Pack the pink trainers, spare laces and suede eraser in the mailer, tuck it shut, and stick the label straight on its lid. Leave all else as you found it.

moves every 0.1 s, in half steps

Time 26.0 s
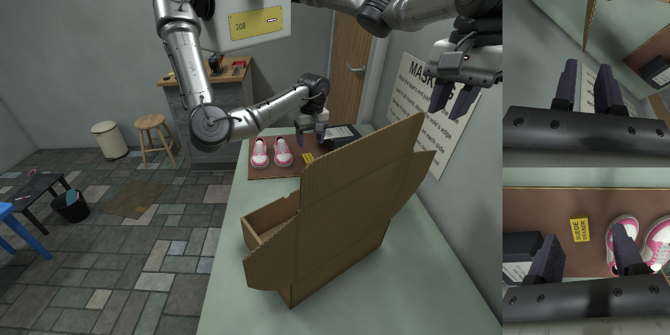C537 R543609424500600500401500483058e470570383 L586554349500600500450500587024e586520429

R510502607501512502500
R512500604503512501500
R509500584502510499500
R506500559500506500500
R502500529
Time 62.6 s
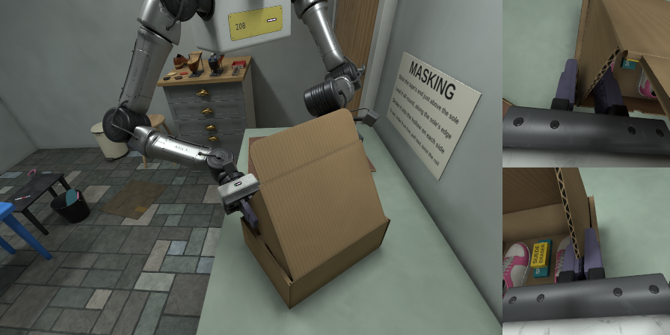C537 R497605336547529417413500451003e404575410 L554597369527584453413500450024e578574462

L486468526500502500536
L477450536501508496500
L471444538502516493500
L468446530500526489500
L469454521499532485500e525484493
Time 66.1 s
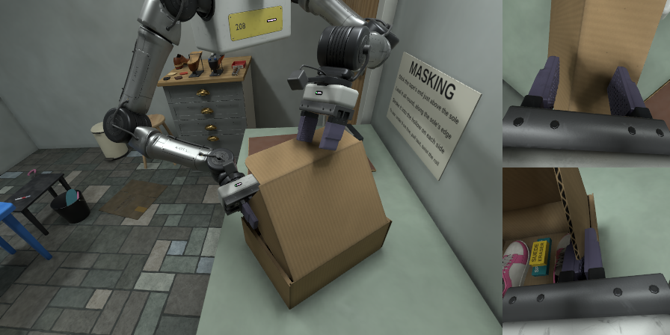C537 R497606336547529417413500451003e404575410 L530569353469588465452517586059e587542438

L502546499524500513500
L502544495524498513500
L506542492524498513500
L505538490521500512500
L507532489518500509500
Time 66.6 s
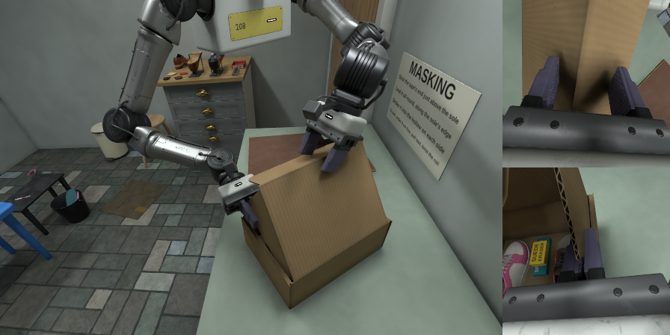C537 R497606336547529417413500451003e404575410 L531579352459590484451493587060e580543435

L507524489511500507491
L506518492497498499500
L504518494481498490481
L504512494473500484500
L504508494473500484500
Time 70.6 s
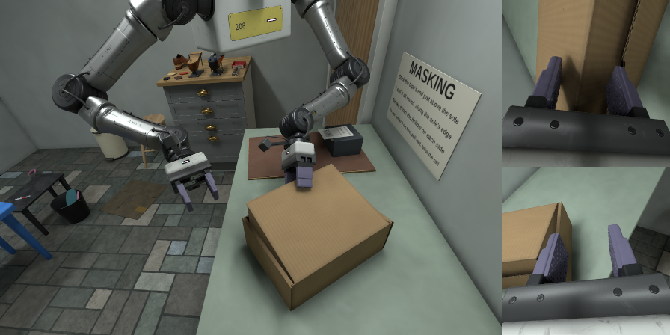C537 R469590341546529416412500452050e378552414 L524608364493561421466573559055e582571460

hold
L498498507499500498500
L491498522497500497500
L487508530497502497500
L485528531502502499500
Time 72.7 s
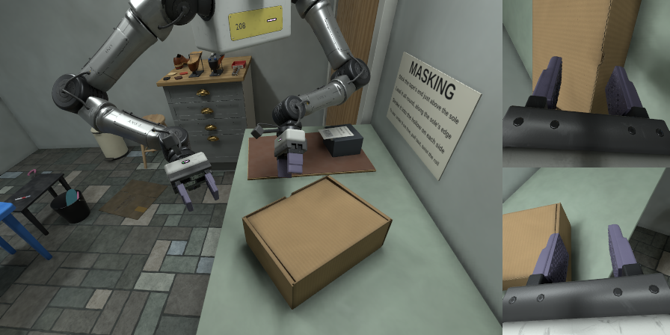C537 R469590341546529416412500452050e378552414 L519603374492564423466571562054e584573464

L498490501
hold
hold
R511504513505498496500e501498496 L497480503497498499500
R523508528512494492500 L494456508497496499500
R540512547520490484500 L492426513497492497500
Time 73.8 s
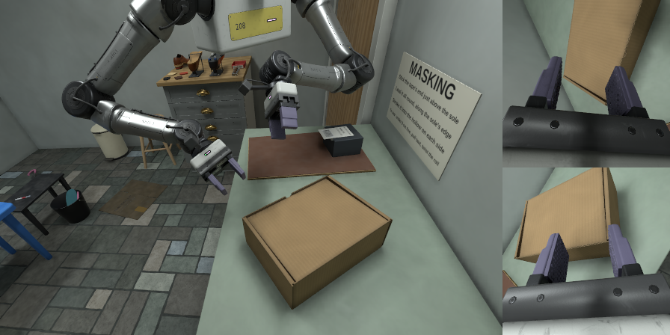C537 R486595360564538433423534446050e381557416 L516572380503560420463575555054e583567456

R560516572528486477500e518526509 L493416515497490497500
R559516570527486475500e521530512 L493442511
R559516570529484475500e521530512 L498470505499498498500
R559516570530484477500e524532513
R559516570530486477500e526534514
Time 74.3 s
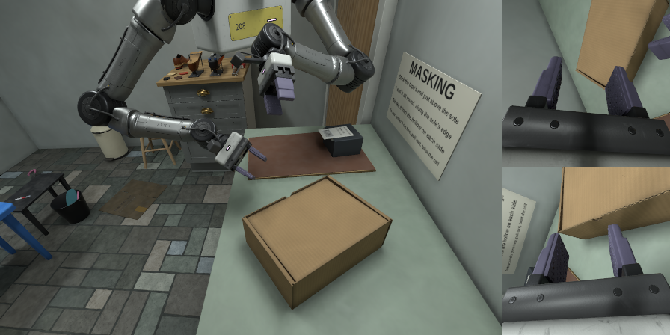C537 R501599379580537453441563449050e387565420 L515559382507559419462576552054e580564451

R560516572530486477500
R560516572530484477500 L500500500
R557514571528484477500
R557514571528486477500
R557514571530486477500
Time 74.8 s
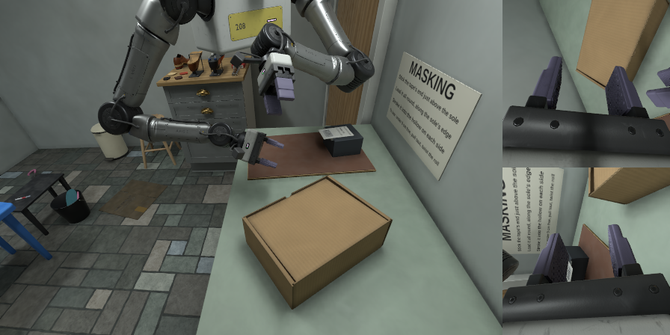C537 R517603397592529472462585463050e395574424 L515559382507559419462576552054e580564451

R557514571530486477500
R556512569527486475500
R557512571527486475500
R557512571528484477500
R556512569528484477500
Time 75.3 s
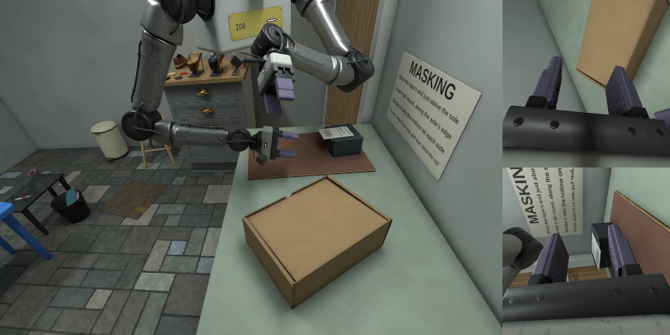C537 R532607416599513490485597483050e407583430 L515559382507559419462576552054e580564451

R553512564528486477500
R543510555523490481500
R530506538515492488500
R515502518509496495500
R504500505
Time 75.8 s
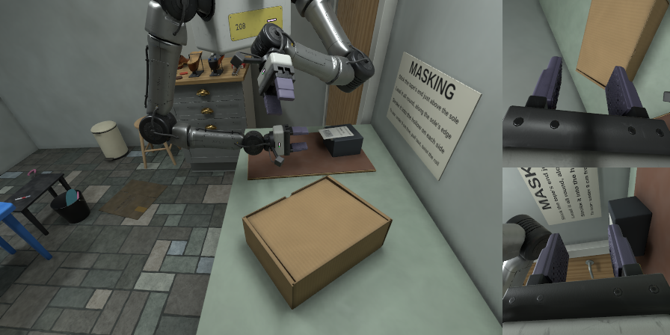C537 R542608428600500500500600500050e417588433 L515559382507559419462576552054e580564451

hold
hold
B499501500
B492506505
B481516513
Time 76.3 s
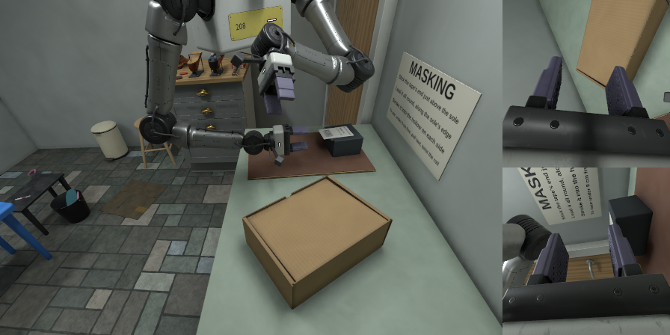C537 R542608429600500500500600500050e417588434 L516558383507559419461576552054e580564452

B471527520
B466531523
B469528520
B480519514
hold
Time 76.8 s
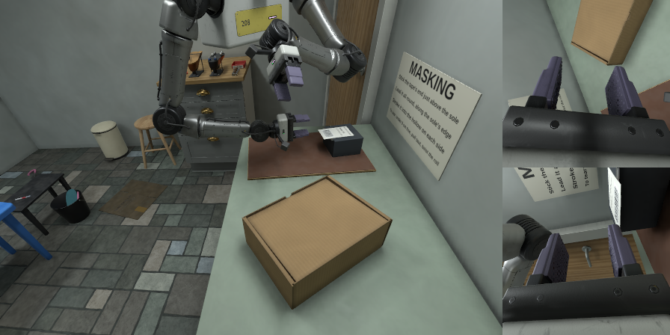C537 R548609453600500507500600501050e422588448 L525559406513559420458576550054e585564478

hold
R498500494
hold
hold
hold
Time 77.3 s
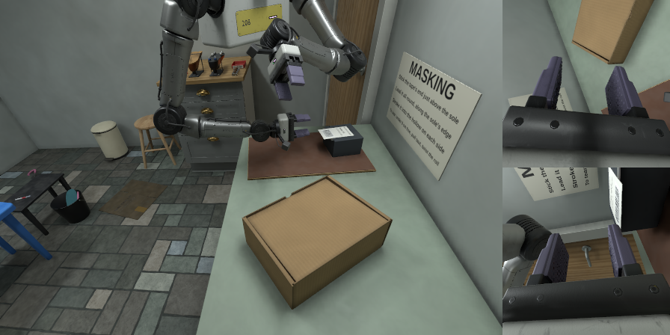C537 R548609452600500507500600500050e423588448 L525559405513559420458576549054e585564478

R508516499500500500472
R518534502
R531550504
R537556504
R544544504
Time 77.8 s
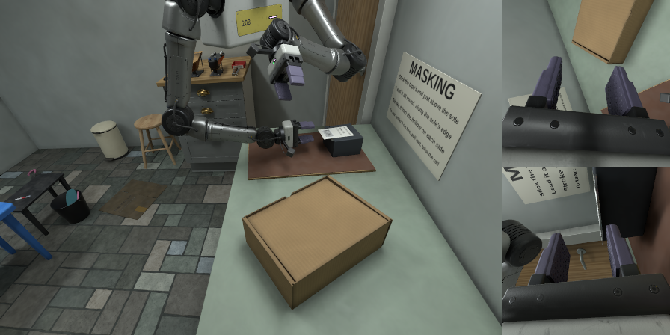C537 R553618453600500507500600500042e430591450 L525559405513559420458576549054e585564478

R546524503
R544510504
R539502503
R524500502
hold
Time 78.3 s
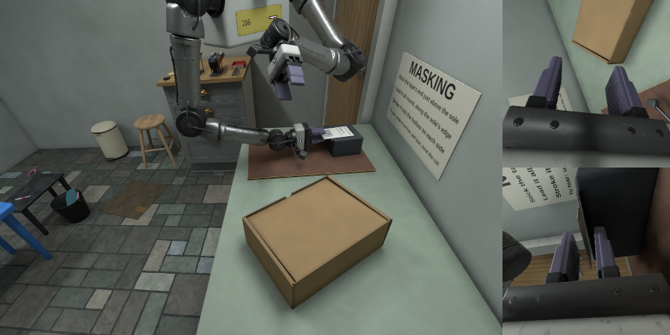C537 R563621454600500507500600500022e440593451 L525559405513559420458576549054e585564478

hold
R498500501500500500478
hold
hold
hold
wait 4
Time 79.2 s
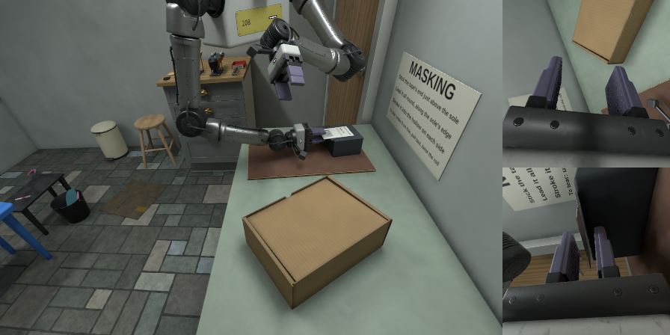C537 R563621454600500507500600500020e440593451 L525559405513559420458576549054e585564478

hold
hold
hold
hold
hold
hold
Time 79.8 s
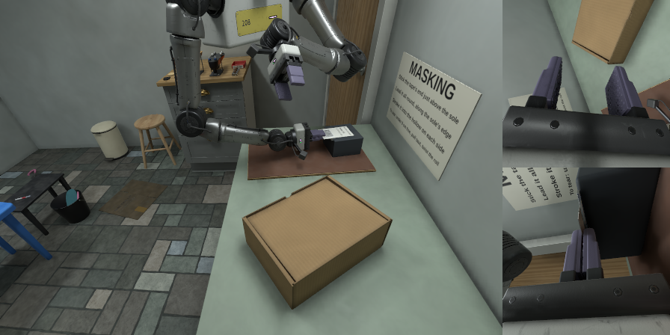C537 R563621454600499507501600500000e440593451 L525559405513559420458576549054e585564478

R500484500
R500464500
R500446500
R497438497
R496418489501502502500
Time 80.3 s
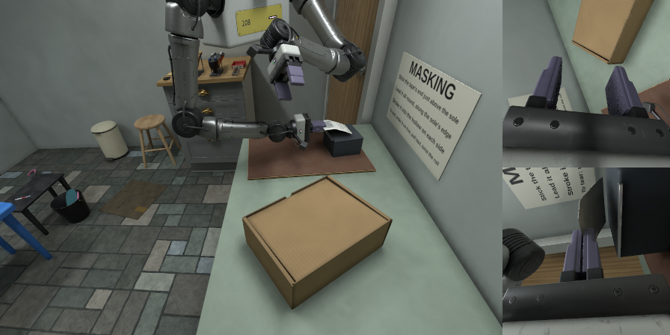C537 R563609453600500507500600500000e437592448 L525559405513559420458576549054e585564478

R493410475501508502500
R481434441502518506500
R470468409505528507500
R462488388505534509500
R462496386505536509500
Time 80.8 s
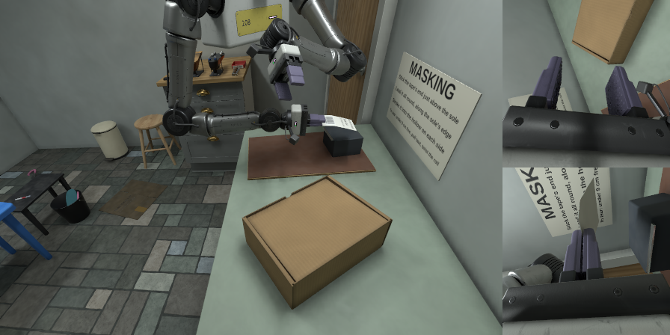C537 R556597433599507486494600504000e430591449 L525559405513559420458576549054e585564478

R462500386506538511500e490500531
R461502384506538511500
R461500384506538511500
R462500386506538511500
R460500387506538511500
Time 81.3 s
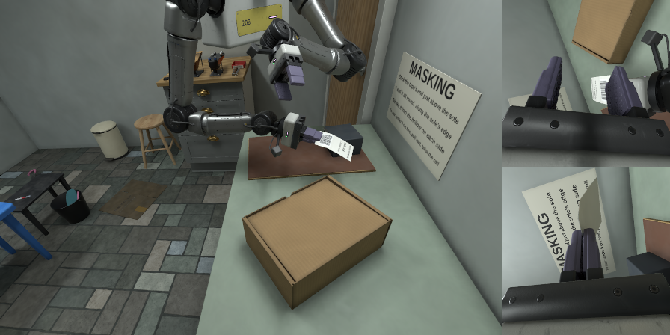C537 R546597404588517456487598512000e430591455 L525559405513559420458576549054e585564478

R460500387505536509500
R459500385506536511500e530508500
R460500387506538511500e536508494
R458500388506538511500e543510491
R459500389506536511500e549510489
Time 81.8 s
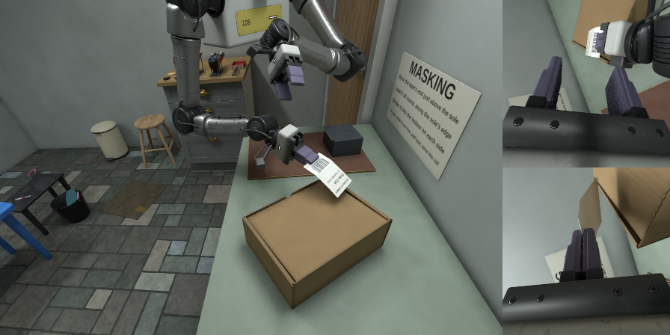C537 R535597375568527432484596522000e438593455 L525559405513559420458576549054e585564478

R459500389506536511500e553508481
R461500395503536509500e555504476
R467500414503530508500e547502477
R477500440503520508500e536502483
R487500471501510504500e520502491
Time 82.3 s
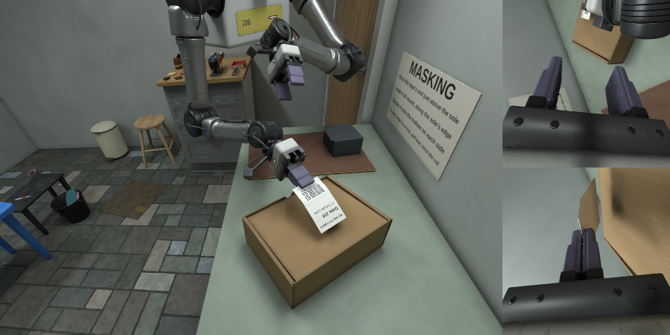C537 R527596353547534419483594529000e449594449 L525559405513559420458576549054e585564478

R497502491
hold
hold
hold
R500500500
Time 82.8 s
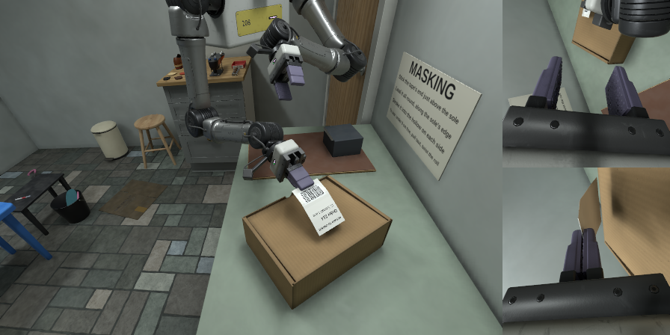C537 R527597352546534418483594529000e450594449 L525559405513559420458576549054e585564478

R498510501
R497526503
R496542508
R497548510
R494546508
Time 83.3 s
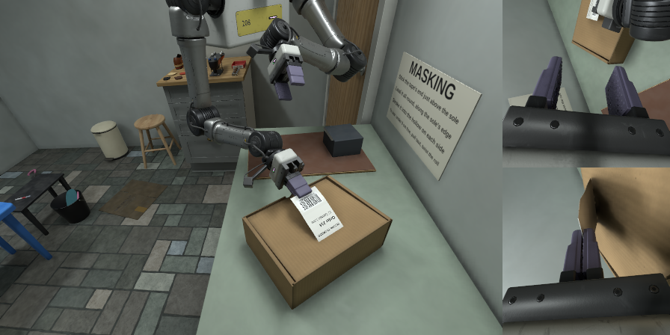C537 R526605354546534418483594529000e450595452 L525559405513559420458576549054e585564478

R494540508
R496536508
R496530508
R498522505502500499512
R499510503
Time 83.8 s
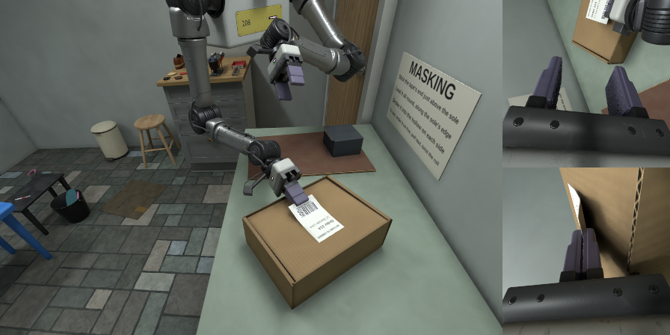C537 R525613355547534418483594530000e451595456 L525559405513559420458576549054e585564478

R500504500
R500500500500500500500
hold
hold
hold
hold
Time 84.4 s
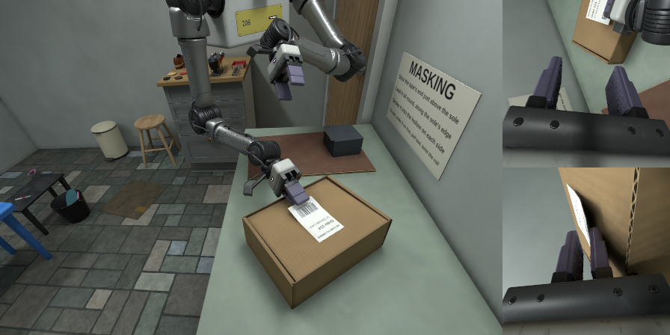C537 R525613355547534418483594530012e451595456 L525559405513559420458576549054e585564478

R493496511e487498505
R487490522501500502500
R485490522506500504500
R494492513513500508500
R503494497521500512500
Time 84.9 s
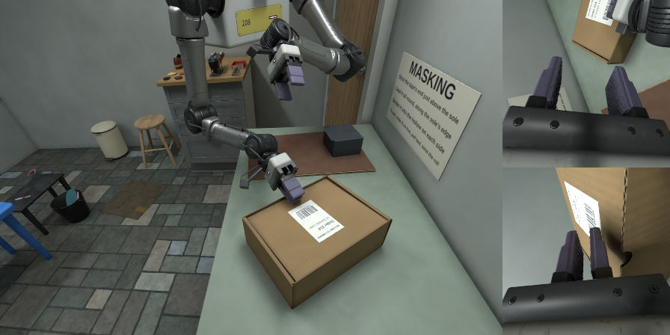C537 R523611359545541421479591536012e447595457 L525559405513559420458576549054e585564478

R508496487529500515500
R510500481532500518500
R510500481532500518500e514490433
R510500481531500516500e520490436
R510500481529500517500e525488440
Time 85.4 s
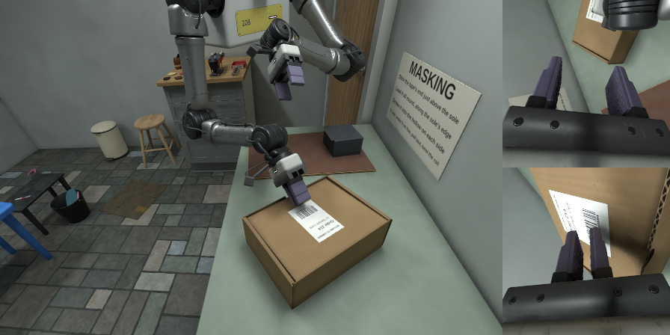C537 R525611355537567436467574559012e450593442 L525559405513559420458576549054e585564478

R509500484529500517500
R508504487524500515500
R507518489515500507500
R506530492
R503524497
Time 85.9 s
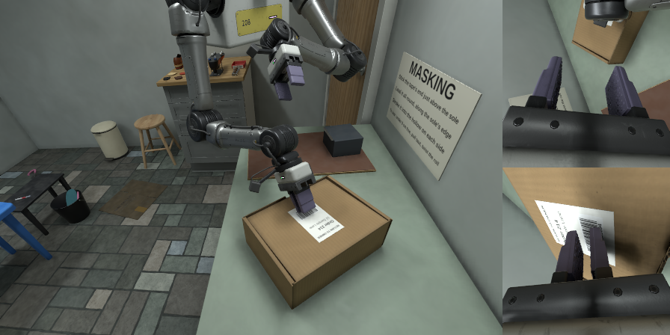C537 R527614352531578446462562568012e456591433 L525559405513559420458576549054e585564478

R501506497500500500500
R502494495
R509484484
R520482465
R526492455
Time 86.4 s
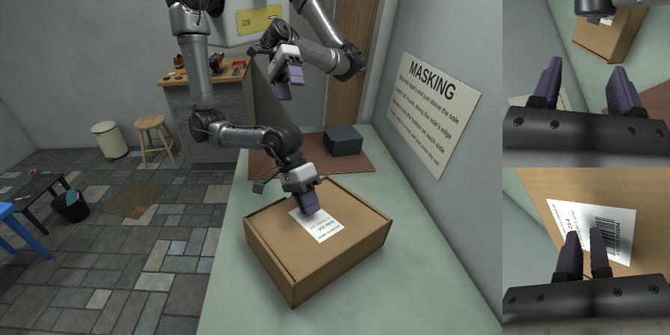C537 R530612347530579447461562569012e459590430 L525559405513559420458576549054e585564478

R521510465
R510522481
R502518495
R499506498
R502496495
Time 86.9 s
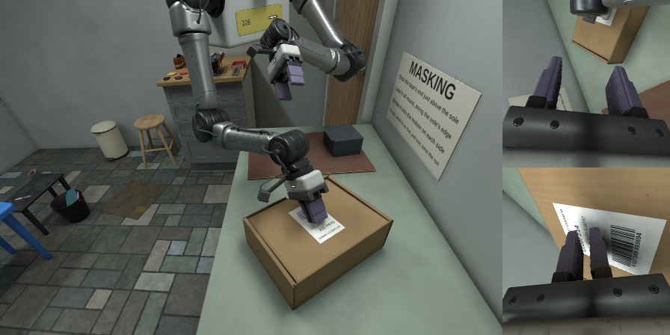C537 R532614343531579446461562569012e462588427 L525559405513559420458576549054e585564478

R507484485e505492479
R518482466
R526492453
R523512464
R511522483
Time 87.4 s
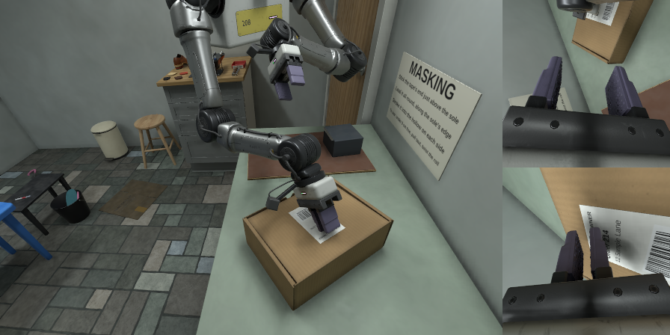C537 R537613335531579447461562569012e468585420 L525559405513559420458576549054e585564478

R501518497
R500506500
R500492500
R499472503500500500540
R491442512500500500540
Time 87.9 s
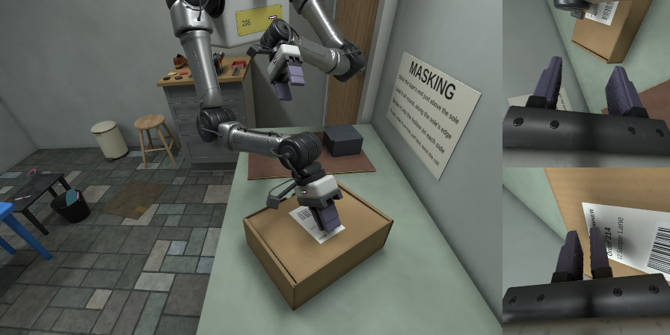C537 R537610335531579447461562569012e468585420 L525559405513559420458576549054e585564478

R485422524500500500540e480502498
R477418538500500500540
R474424545500500500537
R478442540
R484460527
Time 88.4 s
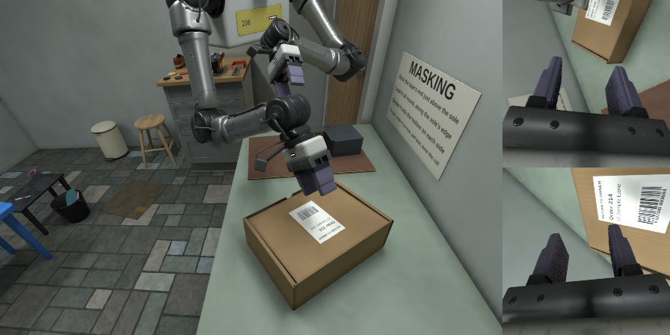C537 R532592344531579446461562569054e463586421 L525559405513559420458576549054e585564478

R490478514
hold
hold
hold
hold
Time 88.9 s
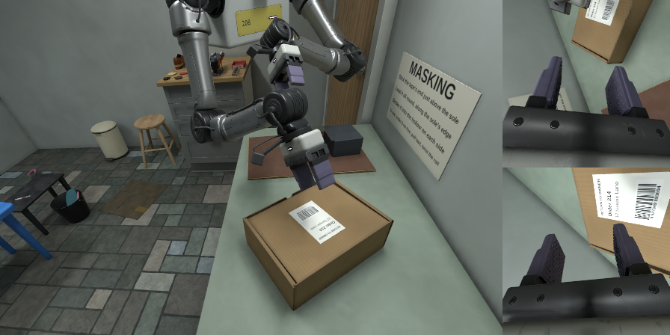C537 R531590346531579447461562569060e462586422 L525559405513559420458576549054e585564478

hold
hold
hold
hold
hold
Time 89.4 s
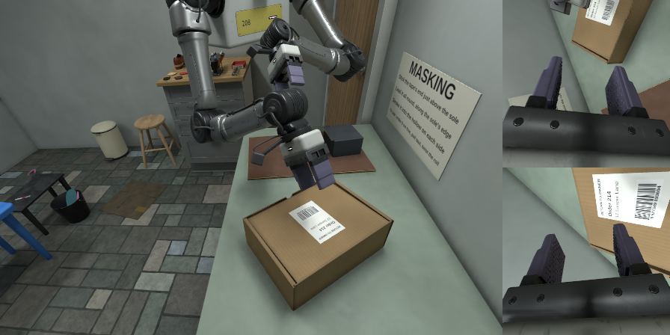C537 R531590346531579447461562569060e462586422 L525559405513559420458576549054e585564478

done
